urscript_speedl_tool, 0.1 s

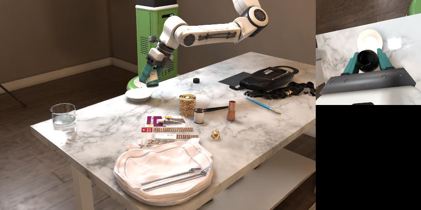R -42 460 1277, -48 88 0, 60 33 73, 51. Camera 1209, 0 41 91, 100 1 0

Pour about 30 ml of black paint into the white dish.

speedl(in_tool([-0.031, -0.083, 0.070, 0.35, -0.55, 0.18]), a=5)
rq_move(143)
